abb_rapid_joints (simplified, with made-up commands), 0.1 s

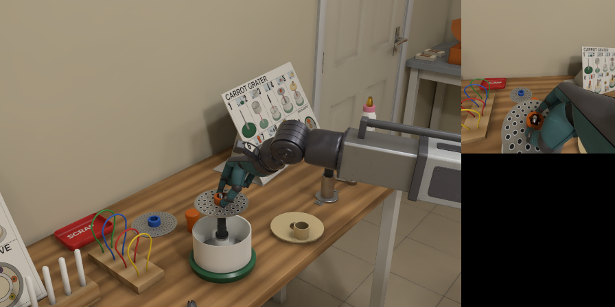R joints -19 93 109 -19 -51 71, 762 218 1060, 29 41 -87, 81 -58 0, 10, tips 17 25 122, 15 67 123, 7 32 70, -8 29 64, -17 31 56. Torso joints 691. Base. Camera 131 945 1635, 57 -69 -44, -77 -63 -2
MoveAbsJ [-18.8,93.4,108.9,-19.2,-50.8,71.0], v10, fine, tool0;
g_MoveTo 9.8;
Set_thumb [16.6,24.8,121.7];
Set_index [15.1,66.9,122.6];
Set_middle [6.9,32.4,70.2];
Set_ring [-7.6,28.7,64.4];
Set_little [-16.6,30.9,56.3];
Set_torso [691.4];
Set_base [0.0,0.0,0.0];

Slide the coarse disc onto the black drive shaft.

MoveAbsJ [-18.7,92.6,108.0,-19.3,-50.0,71.3], v60, fine, tool0;
g_MoveTo 0.0;
Set_thumb [17.7,38.8,117.7];
Set_index [17.1,53.9,119.9];
Set_middle [6.9,32.3,69.9];
Set_ring [-7.8,29.0,63.1];
Set_little [-16.1,30.9,57.0];
Set_base [-0.2,0.0,0.0];
